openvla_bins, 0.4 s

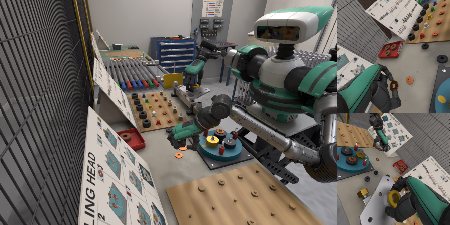R 129 -123 899, -1 88 48, -70 33 -63, 39, tips 17 19 124, 24 73 125, 6 73 125, -10 43 55, -22 42 51. L 50 129 633, -2 88 48, 96 16 -25, 14, tips 17 -27 107, 18 -67 108, 7 -45 64, -10 -42 58, -22 -41 52. Base. Camera 480, 1 -88 -48

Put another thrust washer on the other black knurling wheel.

128 128 128 128 128 128 64 128 127 128 128 128 128 128 128 128 128 128 128 128 128 128 197 105 141 127 168 150 0 128 128 128 128 128 128 128 128 128 128 128 128 128 128 128 128 128 128
